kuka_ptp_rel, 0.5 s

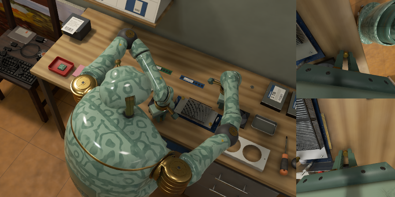R joints 86 6 -72 49 102 -110 -39, 644 -81 16, 0 0 -100, 90 43 0, 15. L joints 107 22 -113 125 104 -83 21, 367 66 17, -1 0 -100, -96 28 1, 15. Torso joints 219. Base. Camera -265 -467 1419, 40 39 -83, 73 -69 2

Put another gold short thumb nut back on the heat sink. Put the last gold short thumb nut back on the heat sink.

R: PTP_REL {A1 0.84, A2 1.19, A3 3.42, A4 4.19, A5 1.99, A6 -6.60, A7 -32.23}
R: GRIP(9.5)
L: PTP_REL {A1 8.16, A2 -1.11, A3 -1.14, A4 0.16, A5 6.79, A6 3.19, A7 33.93}
L: GRIP(9.5)
